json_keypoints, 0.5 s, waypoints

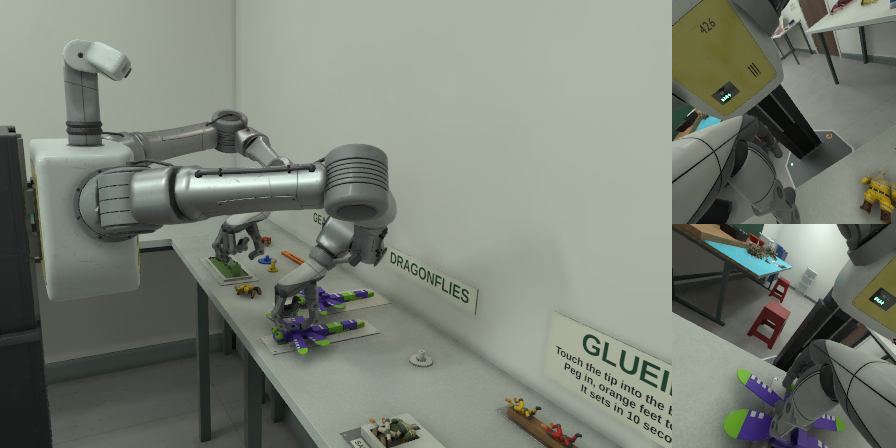R 412 -239 46, -2 -8 -100, -99 17 1, 10, tips 17 32 122, 18 70 123, 7 47 80, -11 44 71. L 378 4 133, 0 0 -100, 100 -5 0, 29, tips 15 -19 122, 17 -82 123, 6 -47 80, -11 -43 72. Base. Camera -75 -1167 545, 51 82 -25, 85 -52 4
{"right": {"points": [414.6, -229.3, 165.5, 427.4, -241.2, 45.8, 397.4, -236.2, 46.0], "thumb": [16.6, 31.7, 122.0], "index": [18.1, 69.9, 123.3], "middle": [7.1, 46.7, 80.0], "ring": [-10.7, 43.7, 71.1]}, "left": {"points": [377.7, 3.6, 253.1, 402.5, 2.5, 133.2, 353.6, 4.7, 133.0], "thumb": [14.6, -19.4, 121.9], "index": [16.5, -81.8, 123.4], "middle": [6.4, -47.4, 80.3], "ring": [-10.7, -43.3, 71.6]}, "base": [0.0, 0.0, 0.000]}

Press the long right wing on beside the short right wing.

{"right": {"points": [416.0, -215.7, 168.2, 431.1, -216.8, 48.2, 400.5, -213.9, 48.2], "thumb": [16.8, 31.6, 122.0], "index": [18.1, 69.8, 123.3], "middle": [7.0, 47.4, 80.4], "ring": [-10.8, 43.8, 70.3]}, "left": {"points": [377.8, 3.7, 253.0, 402.8, 2.6, 133.1, 353.7, 4.8, 133.0], "thumb": [14.4, -18.9, 122.0], "index": [16.6, -81.7, 123.4], "middle": [6.5, -47.2, 79.6], "ring": [-10.8, -43.2, 71.7]}, "base": [-0.1, 0.0, 0.000]}
